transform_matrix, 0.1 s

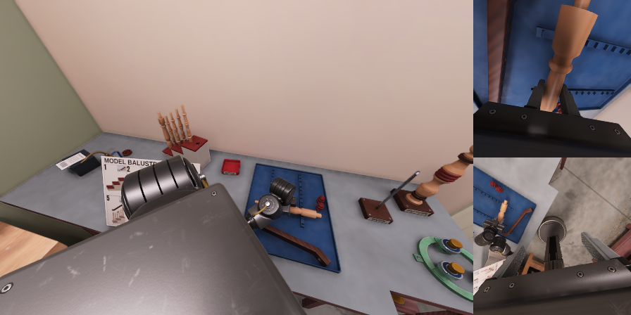R 444 -107 565, 0 0 -100, 0 -100 0, 110. L 484 289 85, 35 -1 -94, 67 70 24, 30. Base. Head 60 42. Camera 92 73 758, 37 64 -67, 87 -50 0
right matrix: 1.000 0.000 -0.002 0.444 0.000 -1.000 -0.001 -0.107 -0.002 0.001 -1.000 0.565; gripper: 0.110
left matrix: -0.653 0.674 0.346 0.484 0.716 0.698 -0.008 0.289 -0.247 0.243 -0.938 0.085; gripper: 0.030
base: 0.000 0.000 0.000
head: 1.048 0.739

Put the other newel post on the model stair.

right matrix: 1.000 0.000 -0.002 0.444 0.000 -1.000 0.000 -0.108 -0.002 0.000 -1.000 0.565
left matrix: -0.654 0.673 0.346 0.484 0.715 0.699 -0.008 0.289 -0.247 0.242 -0.938 0.089; gripper: 0.000
